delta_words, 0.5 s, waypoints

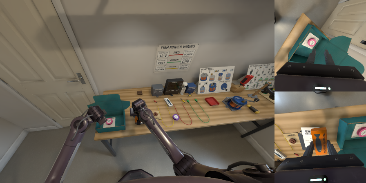R 3 644 382, -2 97 24, -99 0 -12, 43. L -257 584 340, -24 87 44, -60 -48 64, 30. Base. Camera 784, 0 70 71, 100 0 0

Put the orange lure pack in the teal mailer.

R right 0 close 7 L right 0 B490614501
